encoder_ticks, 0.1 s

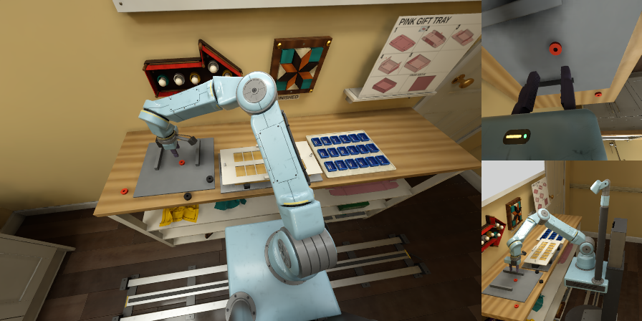R joints -7 54 65 89 -75 83 -32, 467 385 96, 1 1 -100, -100 0 -1, 36. Torso joints 495. Base. Camera 13 175 614, 59 -8 -80, -13 -99 0
1963,2658,2786,3065,1196,2992,1682,36,495,0,0,2048

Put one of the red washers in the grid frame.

1962,2663,2783,3070,1193,2983,1690,36,495,0,0,2048
